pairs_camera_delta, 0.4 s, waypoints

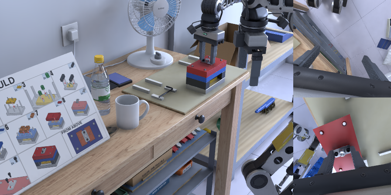R 236 -151 1680, 0 89 46, -70 -33 64, 41. L 274 -69 1171, 0 89 46, 5 45 -89, 110. Base. Camera 754, 0 -89 -46

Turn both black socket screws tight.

R: position x=+0 y=+0 z=+0 rotation rx=-0.1 ry=+21.6 rz=+10.9 grip=-13 | L: position x=+0 y=+0 z=+0 | base forward=+0 left=+0 turn_left=+0.0
